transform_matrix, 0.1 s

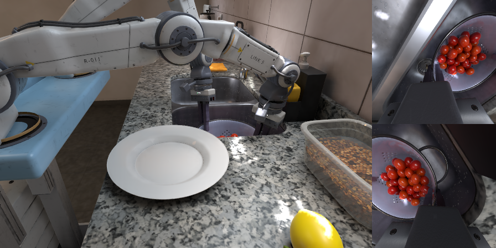R 833 1 96, -12 7 -99, 71 -69 -13, 8. L 695 149 92, 4 -27 -96, 68 -70 22, 6. Camera 582 -571 506, 6 88 -48, 100 -7 -2
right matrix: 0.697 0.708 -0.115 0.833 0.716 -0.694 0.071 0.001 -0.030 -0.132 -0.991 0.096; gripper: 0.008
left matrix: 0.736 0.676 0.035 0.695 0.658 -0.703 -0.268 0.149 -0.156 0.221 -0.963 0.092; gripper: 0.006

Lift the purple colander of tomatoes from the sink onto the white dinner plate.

right matrix: 0.701 0.706 -0.103 0.832 0.713 -0.699 0.060 0.003 -0.030 -0.115 -0.993 0.104; gripper: 0.000
left matrix: 0.744 0.668 0.021 0.691 0.651 -0.716 -0.253 0.148 -0.154 0.202 -0.967 0.101; gripper: 0.000
